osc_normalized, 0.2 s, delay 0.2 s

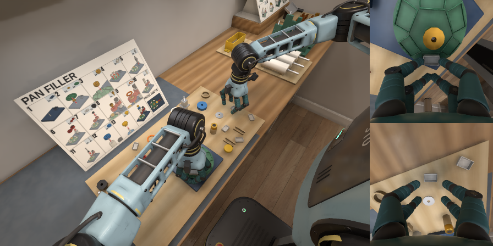R 417 -239 52, 0 0 -100, -95 33 0, 41, tips 19 -29 131, 19 28 131, -19 28 131, -19 -28 131. L 343 98 61, -15 8 -98, -85 -53 9, 26, tips 18 21 130, 19 -21 131, -19 -6 131, -19 6 130. Base. Camera 204 262 608, 43 -43 -79, -74 -67 -3

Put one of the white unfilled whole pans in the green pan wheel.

[0.000, 0.000, 0.000, 0.000, 0.000, 0.000, 0.27, 0.000, 0.000, 0.000, 0.000, 0.000, 0.000, 0.000, 0.000, 0.000, 0.000, 0.000, 0.000, 0.004, 0.007, -0.016, -0.031, -0.065, -0.002, 0.81, 0.000, 0.000, 0.000, 0.000, 0.000, 0.000, 0.000, 0.000, 0.000, 0.000, 0.000, 0.000, 0.000, 0.000, 0.000]
